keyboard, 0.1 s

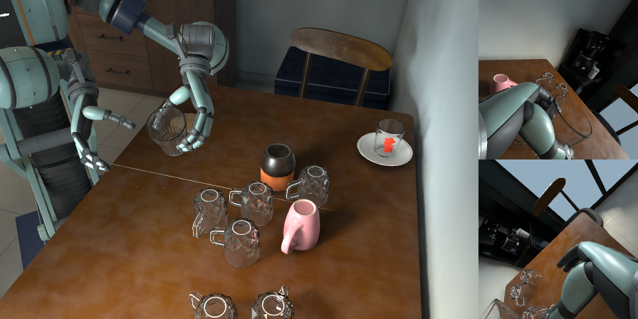R -261 520 668, 86 28 -44, -52 47 -71, 84, tips 15 -3 124, 21 96 126, 4 96 125, -13 96 122. L -140 487 655, -63 60 -50, -73 -23 64, 59, tips 14 -8 124, 21 -82 125, 4 -81 125, -12 -80 122. Camera 731, 0 65 76, 100 1 0

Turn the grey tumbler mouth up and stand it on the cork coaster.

R> f1 s1 x1 L> d3 f11 w20 k1 e2 j1 x15
